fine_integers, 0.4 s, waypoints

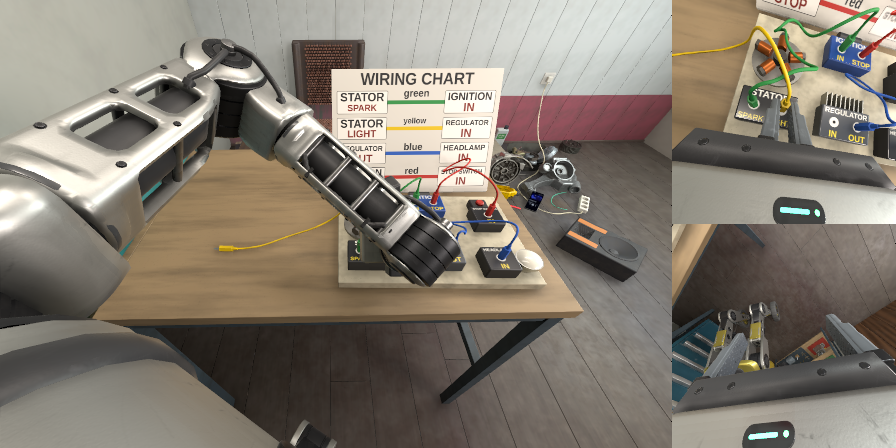R 280 -350 324, 0 0 -100, 0 -100 0, 110. L 443 116 87, 59 34 -73, 49 -87 0, 12. Base. Head 29 46. Camera 111 39 474, 61 33 -72, 48 -88 0
27988,-34994,32416,-31407,34,-3,11000,44304,11622,8741,-26680,-7053,-10507,1235,0,0,0,5005,7992

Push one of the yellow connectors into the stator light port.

27965,-35019,32432,-31409,33,-3,11000,44292,11616,7187,-26700,-7050,-10492,15,12,-3,-2,5005,7992
